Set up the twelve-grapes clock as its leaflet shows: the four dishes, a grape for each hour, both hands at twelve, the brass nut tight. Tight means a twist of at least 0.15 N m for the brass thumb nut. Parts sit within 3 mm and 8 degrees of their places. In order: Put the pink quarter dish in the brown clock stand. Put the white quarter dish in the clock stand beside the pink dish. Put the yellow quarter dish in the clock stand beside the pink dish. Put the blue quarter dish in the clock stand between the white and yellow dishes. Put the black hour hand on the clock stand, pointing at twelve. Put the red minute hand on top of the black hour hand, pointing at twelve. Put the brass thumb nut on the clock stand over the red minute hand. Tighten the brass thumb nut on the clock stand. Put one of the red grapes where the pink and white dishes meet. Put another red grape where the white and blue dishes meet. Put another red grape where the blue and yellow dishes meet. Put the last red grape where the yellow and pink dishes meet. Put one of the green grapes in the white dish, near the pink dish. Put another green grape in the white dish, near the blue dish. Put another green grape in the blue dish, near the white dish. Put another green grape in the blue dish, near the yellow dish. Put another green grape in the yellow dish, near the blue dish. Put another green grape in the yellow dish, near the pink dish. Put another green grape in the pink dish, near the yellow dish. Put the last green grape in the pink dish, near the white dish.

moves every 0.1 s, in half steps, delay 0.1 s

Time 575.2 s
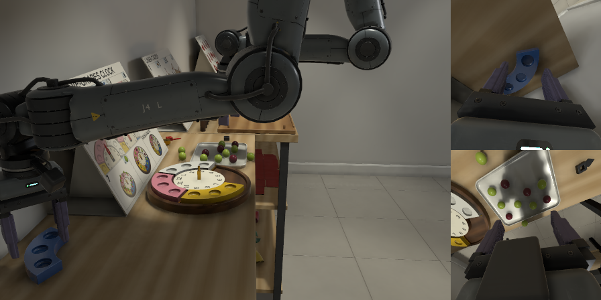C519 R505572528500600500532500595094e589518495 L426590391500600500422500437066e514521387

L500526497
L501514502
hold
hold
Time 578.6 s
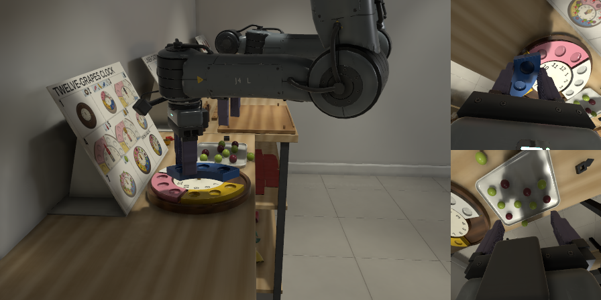C519 R505572528500600500532500595094e589518495 L482576444500600500470500595047e545520390

L533498575500564500500
L534498576500562500500e471504528
L535500578502558499500e469502529
L537504579500556497500e464502528
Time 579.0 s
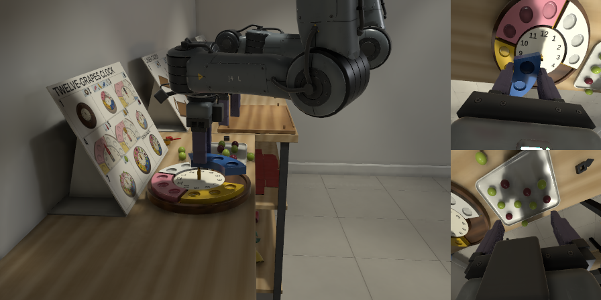C519 R505572528500600500532500595094e589518495 L490576461499600500519500598047e538521396

L539508585500554500500e455500533
L537520579502546499500e439500534
L530538569502536499500e423496527
L519546544502524499500
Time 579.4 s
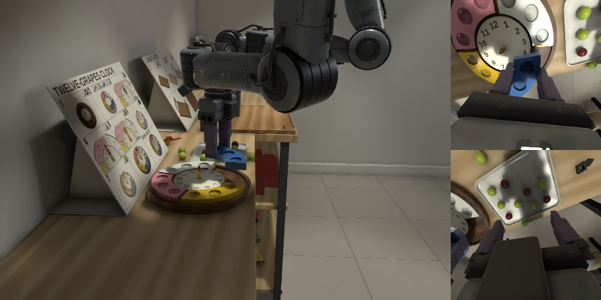C519 R505572528500600500532500595094e589518495 L498578478500600500556500583047e527521403

L506540516
L501526502
hold
hold
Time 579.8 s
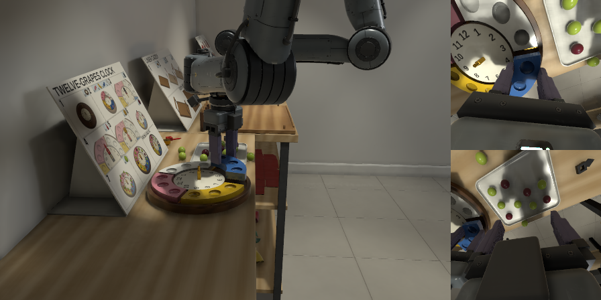C519 R505572528500600500532500595094e589518495 L501587484500600500565500576047e514520404

L500498500
hold
hold
L499506498497500500500
L499514498
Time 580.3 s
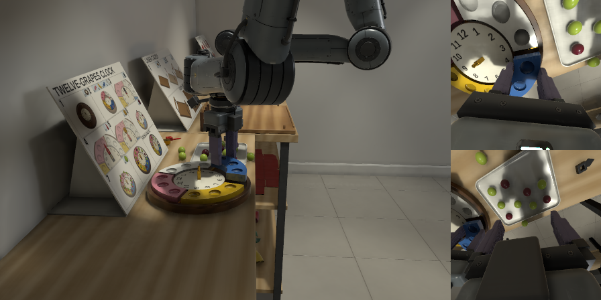C519 R505572528500600500532500595094e589518495 L501587484500600501565499576047e514520403

L498516501
L499516498
L500514500
L500514500
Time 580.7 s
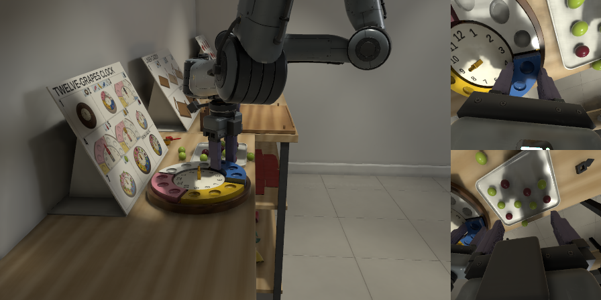C519 R505572528500600500532500595094e589518495 L500591484500600500565500576047e511520403

hold
hold
hold
hold
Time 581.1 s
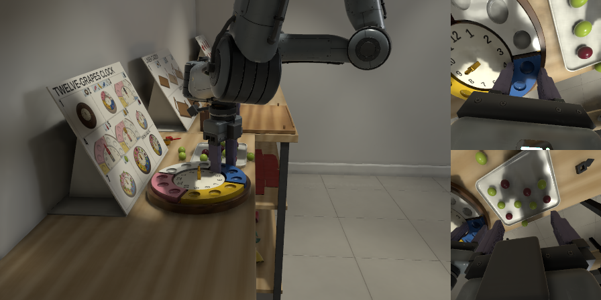C519 R505572528500600500532500595094e589518495 L500592484500600500565500576047e509520403

R500506521500512500460 L500500500500500500514
R497512545500524500460 L500496500500500500512
R495516562500538500460 L498468501
R496518569500552500500 L499436498
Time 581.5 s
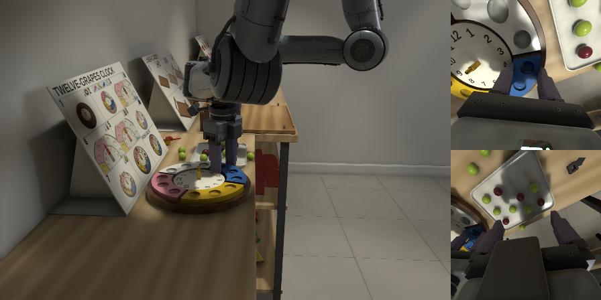C519 R504574535500600500544500590094e586519495 L500591484500600500565500576047e510520403

R497520571500560500500 L493416482500492500500
R499518569502562499460 L479414457500482500500e626502505
R498518568503562500467 L467444428497466500500
R496520566501562502500 L460478410497452500500
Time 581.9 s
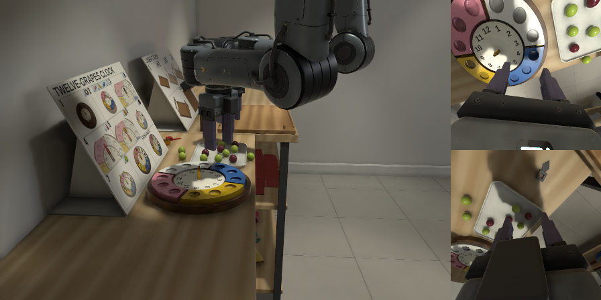C519 R504578550500600500579500561049e578521497 L497574478500600501557499582059e530521405

R495524565500562500500 L457494410498444501500
R495528565502558499500 L458498415498440501500
R499534554502548499500 L461500420498438501500
R499540535500536500500 L462500422498436501500
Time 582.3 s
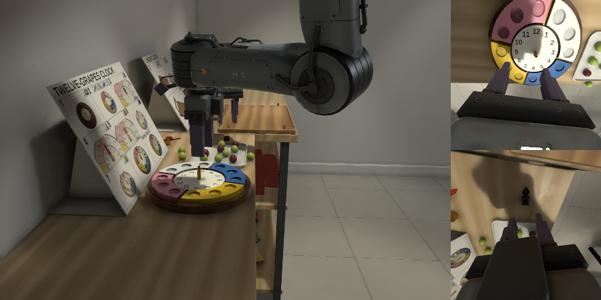C519 R503584565500600500598500520038e570522503 L488572459500600500517500598059e541521397

R497534515501522502500 L463500421500434500500
R501522504503512500500 L463500423500434500500
R503510500 L463500423500434500500
L462500422498436501500
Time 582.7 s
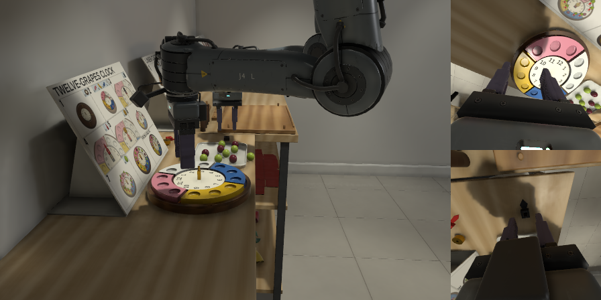C519 R503591568500600500600500504038e566522504 L480572442500600500467500594059e547520391

L462500422498438501500
L461500420500438500500
L458500417500442500500
R500500500 L460500416498450501500
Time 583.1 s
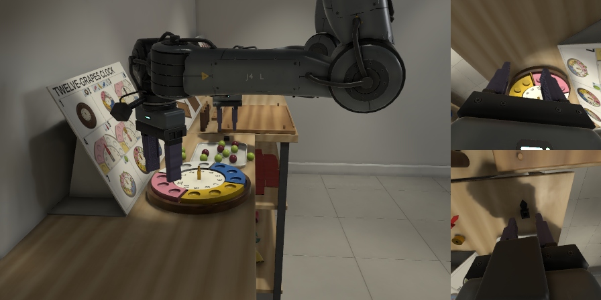C519 R503591568500600500600500505038e566522505 L471572424500600501427500568059e551518391

L466498429498462501500
L476500447498474501500
L487500472
hold
